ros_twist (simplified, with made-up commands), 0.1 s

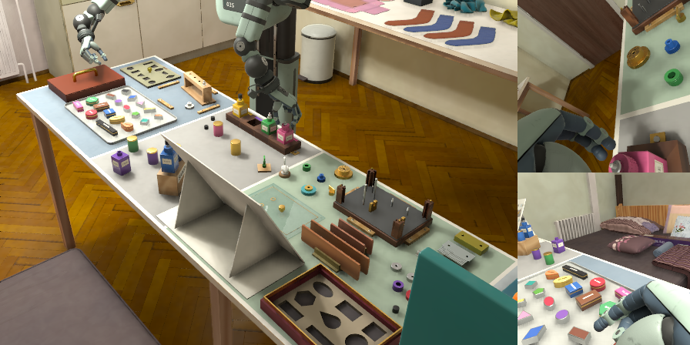R 436 -433 116, -15 80 -58, 99 17 -2, 14, tips 12 21 104, 13 58 106, 5 37 62, -9 34 55. L 413 384 92, 1 0 -100, 41 -91 0, 35, tips 12 -16 105, 20 -64 106, 6 -63 105, -8 -33 55. Base. Camera 1749 1196 942, -69 -47 -56, -57 82 0

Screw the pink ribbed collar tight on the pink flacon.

right_twist: {linear: {x: 0.000, y: 0.000, z: 0.000}, angular: {x: 0.00, y: 0.00, z: 0.00}}
right_gripper: {position: 0.014}
right_thumb: {thumb_x: 0.000, thumb_y: 0.000, thumb_z: 0.000}
right_index: {index_x: 0.000, index_y: 0.000, index_z: 0.000}
right_middle: {middle_x: 0.000, middle_y: 0.000, middle_z: 0.000}
right_ring: {ring_x: 0.000, ring_y: 0.000, ring_z: 0.000}
left_twist: {linear: {x: 0.005, y: 0.003, z: -0.015}, angular: {x: 0.00, y: 0.00, z: 0.00}}
left_gripper: {position: 0.025}
left_thumb: {thumb_x: 0.000, thumb_y: -0.012, thumb_z: 0.000}
left_index: {index_x: 0.000, index_y: 0.019, index_z: 0.000}
left_middle: {middle_x: 0.000, middle_y: 0.016, middle_z: -0.004}
left_ring: {ring_x: 0.000, ring_y: 0.000, ring_z: 0.000}
cmd_vel: {linear: {x: 0.000, y: 0.000}, angular: {z: 0.00}}
